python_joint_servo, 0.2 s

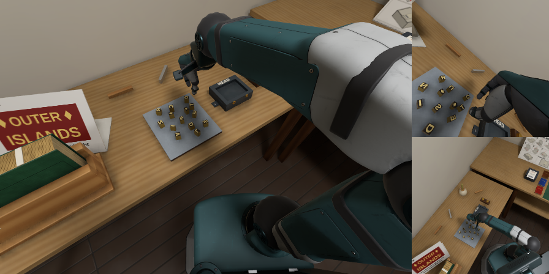R joints -26 -11 119 35 -1, 444 202 131, 0 -1 -100, 90 44 0, 12, tips 15 28 124, 15 66 125, 6 44 74. Torso joints 389. Base. Head -2 58. Camera 9 171 526, 53 -2 -85, -3 -100 0
arm.servo_j([-0.450, -0.190, 2.074, 0.618, -0.010])
arm.gripper.move(0.012)
arm.move_thumb(0.015, 0.028, 0.124)
arm.move_index(0.015, 0.066, 0.125)
arm.move_middle(0.006, 0.044, 0.074)
torso.move(0.389)
base.move(0.000, 0.000, 0.000)
head.move(-0.034, 1.011)

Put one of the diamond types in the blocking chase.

arm.servo_j([-0.484, -0.166, 2.134, 0.529, 0.001])
